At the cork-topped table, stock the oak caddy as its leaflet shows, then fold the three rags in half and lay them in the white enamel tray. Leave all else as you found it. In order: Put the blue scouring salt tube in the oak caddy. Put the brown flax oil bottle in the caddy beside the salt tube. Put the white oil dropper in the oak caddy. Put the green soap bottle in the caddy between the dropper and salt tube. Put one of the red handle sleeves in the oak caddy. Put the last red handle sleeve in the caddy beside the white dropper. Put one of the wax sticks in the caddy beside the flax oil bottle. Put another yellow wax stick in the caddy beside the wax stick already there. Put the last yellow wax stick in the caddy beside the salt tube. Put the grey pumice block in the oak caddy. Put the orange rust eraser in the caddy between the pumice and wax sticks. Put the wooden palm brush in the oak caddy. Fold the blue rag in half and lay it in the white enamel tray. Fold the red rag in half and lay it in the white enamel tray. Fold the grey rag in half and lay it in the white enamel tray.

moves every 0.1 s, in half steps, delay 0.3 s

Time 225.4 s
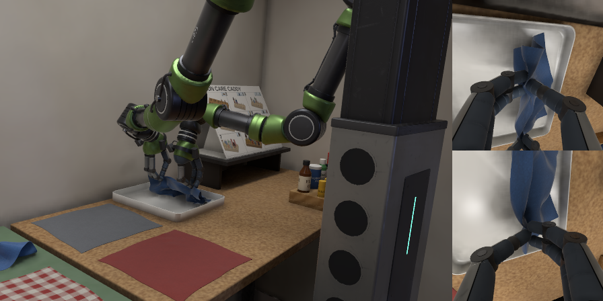C511 R478590555518595523558470576000t500496642i512509644m488508644e557533520 L450590576516597521558474577000t500506643i512493645m488491645e475518480

R489524463513500490500 L488522467513500493500
R489524463511500492500 L489520466511500492500
R490522462510500493500 L489520466511500492500
R490522462510500493500 L489518466510500493500
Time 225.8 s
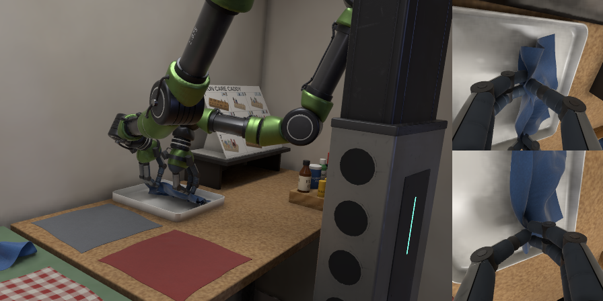C511 R476594550523593530556462574000t500496642i512508645m488508644e555532519 L448594572521594527557466575000t500506643i512493645m488491645e474520476

R492518463509500494500 L490516465509500494500
R495516463507500496500 L492512466507500496500
R496512467506498497500 L493510470504500496500
R496510473 L495506477503500497500
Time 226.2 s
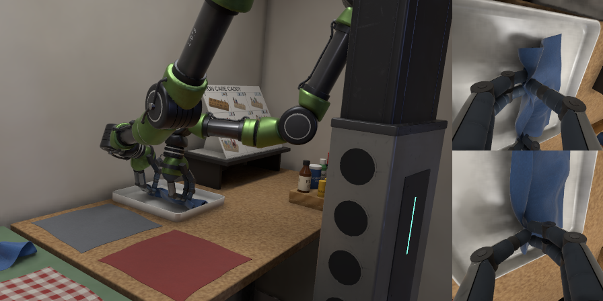C511 R474598545527590535554456571000t500496642i512508645m488508644e552531517 L446598566525591533555459572000t500506643i512493645m488491645e473521472

R497508480503500497500 L497504483
R500506486 L500502489501500499500
hold
hold
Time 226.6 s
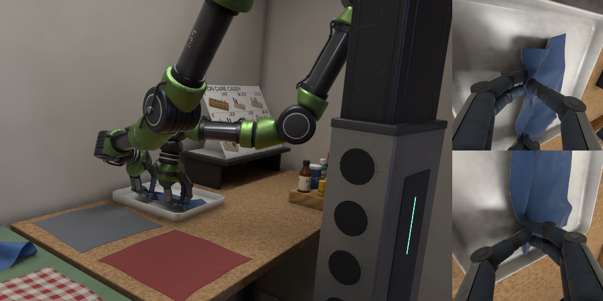C511 R473599540529588538553452570000t500496642i512508645m488508644e550531515 L445600562527590535554456571000t500506643i512493645m488491645e472522470

hold
R504500496 L501498499t500486493
R503500494499500501500t500506497i500493497m500493497 L501498499499500501500t500491496i500508497m500508497
R501500493497498503500t500496501i500501500m500502500 L500496497497500503500t500502501i500498500m500499500
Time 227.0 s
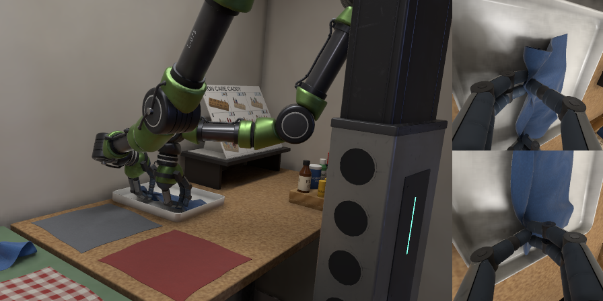C511 R473600539530588538553452570000t500496642i512508645m488508644e550531515 L444600561527589536554455571000t500506643i512493645m488491645e472523469

R500500492496498504500t500488504i500506502m500507502 L499496496t500509502i500493501m500494501
R499500493496500504500t500484504i500510502m500511502 L497496494496500504500t500514503i500489501m500490502
R499498493496500504500t500489503i500508502m500508502 L499498493496500504500t500510502i500493501m500493501
R499498493496500504500t500492501i500508501m500508501 L499498493493500504500t500509501i500492501m500493501
R499498493496500504500i500504500m500504500 L499498493t500504500i500496500
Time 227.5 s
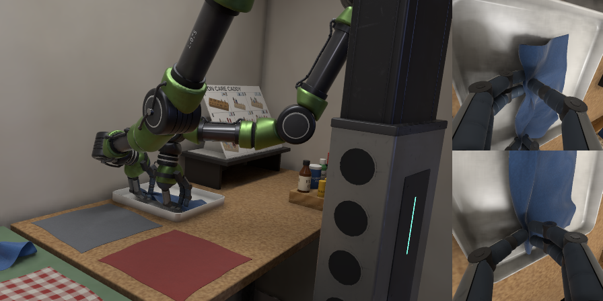C511 R472600538528589537553454571010t500486645i512513646m488513646e551531515 L444600560526590535555457572010t500514645i512487646m488487646e473523469

R497498494496500504500t500495500i500505500m500505500 L500498494496500504500t500505500i500494500m500494500
L501498496497500503500m500496500
hold
hold
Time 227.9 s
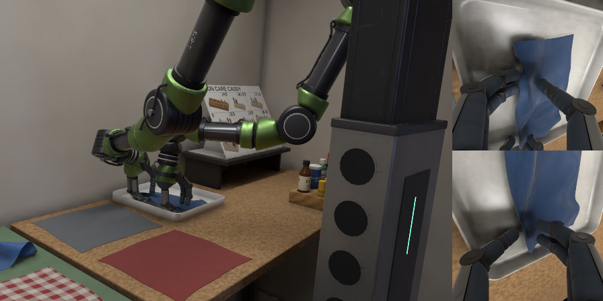C511 R472600537526590534554457572025t500478646i512520647m488520646e551531515 L443600559524592532555460573025t500522645i512480647m488480647e473523468

L501498499
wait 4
L503496500
hold
hold
hold
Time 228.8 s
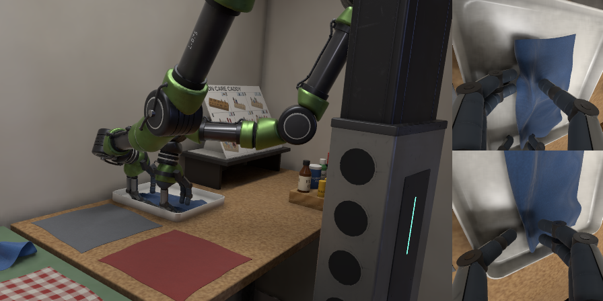C511 R471600537526591534555458572029t500476646i512523647m488523647e551531515 L443600559524592531556461573030t500524646i512477647m488477647e474524468

R500492497499500501500 L501492496499500501500
R500484494496500504500 L500484494496500504500
R496470490490500507500 L496470490491500506500
R494458486487500510500t500497500i500504500m500504500 L492458486487500510500t500504500i500496500m500496500
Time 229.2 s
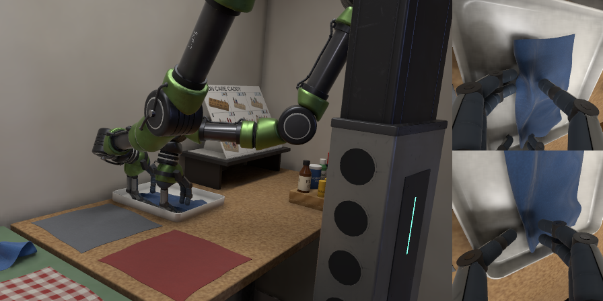C511 R471600537526591534555458572029t500476646i512523647m488523647e551531515 L443599559523592531556461573030t500524646i512477647m488477647e474524468

R489446477483500514500t500496500 L487446479483500514500
R486442469479500515500 L483440472480500517500
R481440463477500517500t500495500i500505500m500505500 L481438463477500517500t500505500i500495500m500495500
R479442459477500517500t500497500i500503500m500503500 L476440459476500518500t500504500
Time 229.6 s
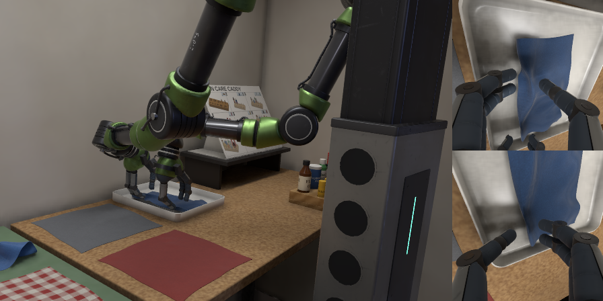C511 R470594535521594528557465575034t500474646i512525647m488525647e553532515 L441594557519595525558468575035t500527646i512475647m488475647e476526466

R478446460479500515500t500493500i500507500m500507500 L476446459477500517500t500507500i500493500m500493500
R481452463480500514500t500497500i500503500m500503500 L479454462480500514500t500503500i500497500m500497500
R483462472484500513500t500492500i500508500m500508500 L485464470486500511500t500507500i500493500m500493500
R489474480489500508500 L490474479489500508500i500494500m500494500
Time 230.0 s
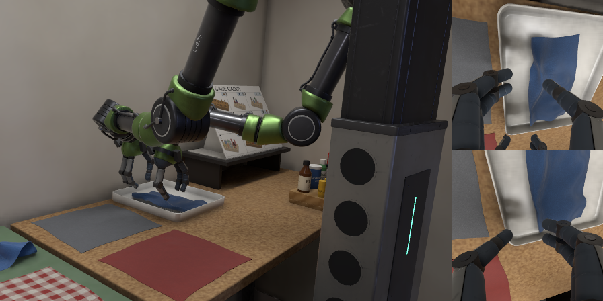C511 R466585528512598516559480578044t500469646i512530647m488530647e555532515 L438584550510599513560484578045t500532646i512469647m488469647e478527464

hold
R500494494 Lt500502500
L501496499
hold
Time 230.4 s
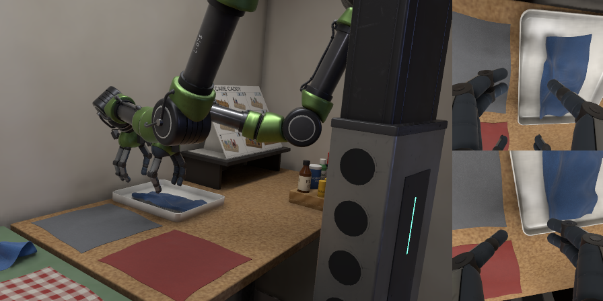C511 R464580524507599509560489579058t500462646i512537647m488537647e555532515 L435580546504600506560493579058t500538646i512463647m488463647e479528463

hold
R504500501t500502500i500498500m500498500 L501500501t500498500i500502500m500502500
R506504503t500507499i500495499m500495500 L501504504t500493499i500505499m500505499
R510510507t500502500i500499500m500499500 L503510511501500501500t500495500i500505500m500505500
R517516511t500508498i500493499m500493499 L503514517t500495500i500504500m500504500
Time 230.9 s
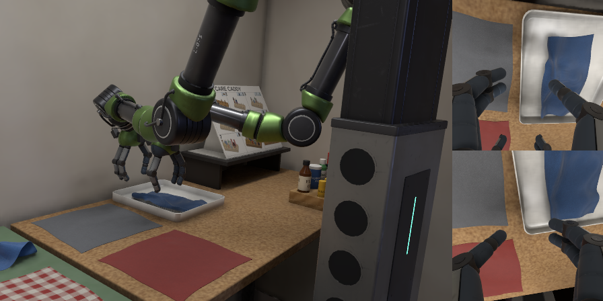C511 R464580524507599508560490579059t500461646i512537647m488537647e555532515 L435580546504600505560493579059t500539646i512462647m488462647e479527463

R522522517503500500500t500503500i500497500m500497500 L503522523503498503500t500489498i500509499m500509499
R528528520t500504500i500497500m500497500 L503528528506498503500t500495500i500505500m500505500
R531530523t500510498i500492499m500492499 L503532531i500504500m500505500
R532532524501500499500t500504500i500495500m500495500 L503532534506498503500t500497500i500503500m500503500
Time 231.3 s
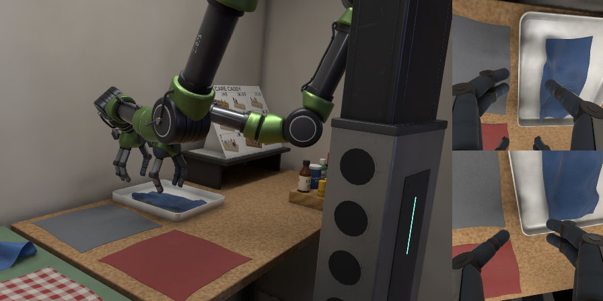C511 R466582526507599508560489579046t500468645i512532646m488532646e557533515 L435582549504600506560493579045t500530645i512469646m488469646e478527465

R532532524501500499500t500504500i500495500m500495500 L501532535506498503500t500489497i500508498m500508498
R531534523503500497500t500502502i500496501m500496501 L500534534506498503500t500496500i500504500m500504500
R530536521t500503501i500496500m500496500 L500536531506498503500t500498501i500503501m500503501
R528540520t500501500i500499500m500499500 L500538528t500503501i500498501m500498501
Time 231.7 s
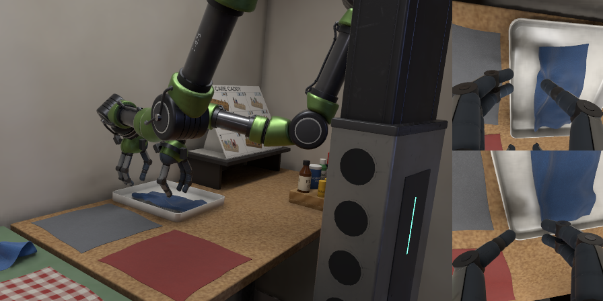C511 R471588530507599509560488579034t500474645i512526646m488526646e560534516 L435588555502600509559491580028t500521644i512476645m488477645e477525468

R524542516503498500500t500506498i500495499m500495499 L503542523503500503500t500495499i500504499m500504499
R517544511t500502500i500498500m500498500 L503544517503500503500t500500501i500502500m500502500
R511542509t500504499i500497499m500497499 L504540510t500497500i500503500m500503500
R506536506t500498500i500501500m500501500 L503534503t500492498i500507499m500507499
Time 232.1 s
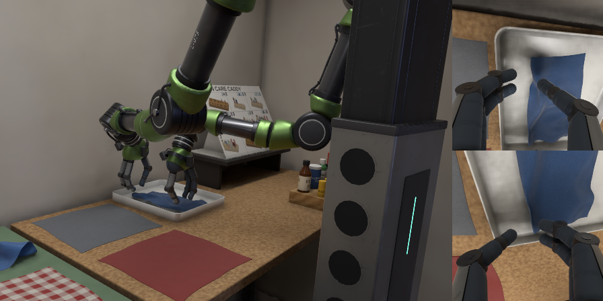C511 R475595534508599511559487579026t500479645i512522646m488522646e563535515 L435595560501599511559491580025t500520644i512478646m488478646e475523472

R503526503t500499501i500500501m500500501 L501524501t500501501i500500501m500500501
R501516501t500498501i500500501m500500501 L500516500t500504501m500498501
L501508499i500497501
R501502499
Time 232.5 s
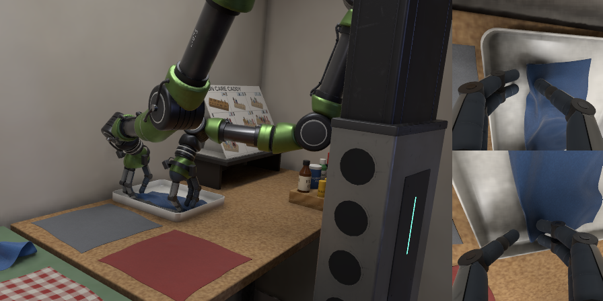C511 R476600535508599511559486580026t500478645i512521646m488521646e564535516 L435600561500599512559490580017t500516644i512482646m488482646e474521474

hold
hold
hold
R501500499 L503500500
hold
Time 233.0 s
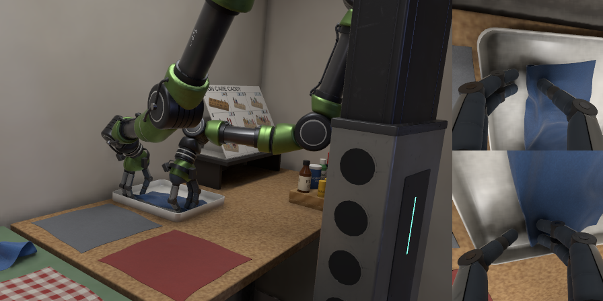C511 R476601535508599511559486580026t500478645i512521647m488521647e564535516 L435601561500599512559490580026t500522645i512479647m488479647e474521474

R503502500 L503502500
R503502500 L501502499
R503504500 L501502499
L501504499
hold
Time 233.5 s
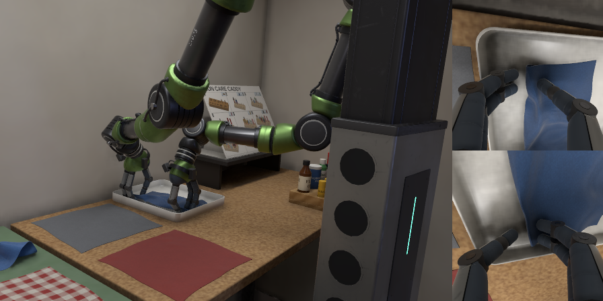C511 R476602535508599511559486580026t500478645i512521647m488521647e564535516 L435602561500599512559490580026t500522645i512479647m488479647e474520474

L501502499
R503502500t500501500i500498500m500498500 L503500500t500498500i500502500m500501500
Rt500505499i500495499m500495499 Lt500494498i500505498m500504499
R504500501t500509497i500492497m500492497 L504500501t500490497i500508498m500508498
R506500503t500515495i500488496m500488496 L506500503t500485494i500512496m500512496
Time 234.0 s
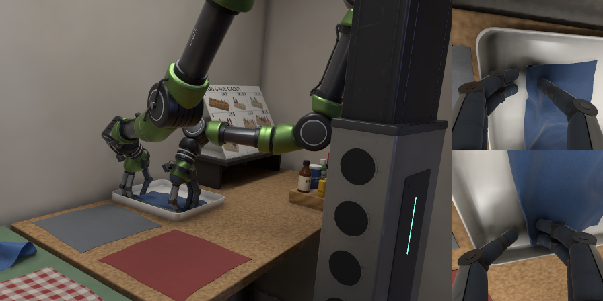C511 R476602535507599511559487580025t500478645i512520647m488521647e564535516 L435602561500599512559491580025t500522645i512479647m488480646e474520475

Lm500510497
R504498501t500509497i500492498m500492498 L506498503t500489496i500509497m500509497
R504500501t500494504i500504503m500504503 Lt500493498i500507498m500507498
R503500503t500499501i500500501m500500501 L504500504m500505499
